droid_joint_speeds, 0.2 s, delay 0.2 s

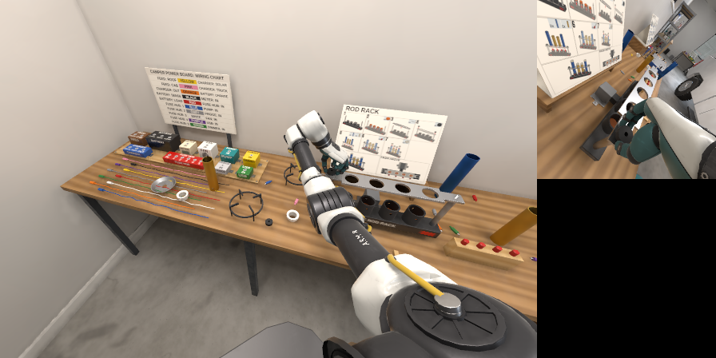R joints 53 23 47 -23 -110 100, 493 -549 254, 1 -1 -100, -59 -81 0, 26, tips 16 25 124, 24 65 126, 6 68 125, -11 43 56, -22 42 51. Torso joints 454. Base. Head -28 42. Camera 68 -44 763, 65 -35 -67, -47 -88 0

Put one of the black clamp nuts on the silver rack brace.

[-0.66, 0.21, 1.11, 0.41, 0.40, -1.30, 0.64, 0.000, -0.025, 0.001, 0.002, 0.026, 0.001, 0.000, 0.024, 0.000, 0.001, -0.003, 0.006, 0.000, 0.000, 0.000, 0.000, 0.000, 0.000, 0.00, 0.00, 0.00]
